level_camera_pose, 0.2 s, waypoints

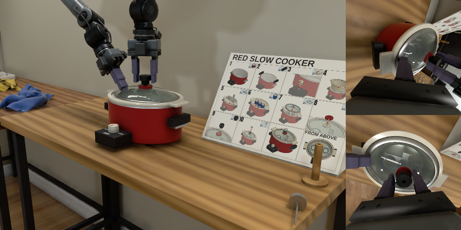R -88 179 1094, 0 100 0, 97 0 -23, 47. L -171 215 1169, 48 76 -44, 56 -65 -52, 0. Base. Camera 369, 0 26 96, 100 0 0
R478545523500600500597500477047 L457554542548576456556435448000 B500500500

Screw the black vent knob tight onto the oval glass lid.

R478545523500600500597500525047 L457555542547577456556436448000
